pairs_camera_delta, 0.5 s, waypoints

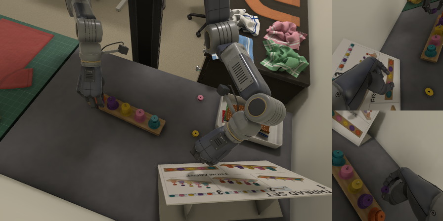R -234 -33 718, -9 52 85, -1 85 -52, 18, tips 14 27 125, 24 60 126, 6 60 125, -10 43 57, -22 41 52. L 110 122 625, -6 39 92, 85 -47 25, 14, tips 15 -26 125, 15 -67 125, 6 -43 74, -10 -40 66, -21 -39 59. Base. Camera 740, 9 -49 -87

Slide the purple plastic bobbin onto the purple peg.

R: position x=+25 y=-24 z=+30 rotation rx=+0.2 ry=-0.5 rz=-1.0 grip=-15 thumb thumb_x=+0 thumb_y=+8 thumb_z=-2 index index_x=-1 index_y=-4 index_z=-1 middle middle_x=+0 middle_y=-4 middle_z=-1 ring ring_x=+0 ring_y=-1 ring_z=+0 little little_x=+1 little_y=-1 little_z=+1 | L: position x=+0 y=+0 z=+0 grip=+1 thumb thumb_x=+0 thumb_y=+0 thumb_z=+0 index index_x=+0 index_y=+0 index_z=+0 middle middle_x=+0 middle_y=+0 middle_z=+0 ring ring_x=+0 ring_y=+0 ring_z=+0 little little_x=+0 little_y=+0 little_z=+0 | base forward=+0 left=+0 turn_left=+0.0
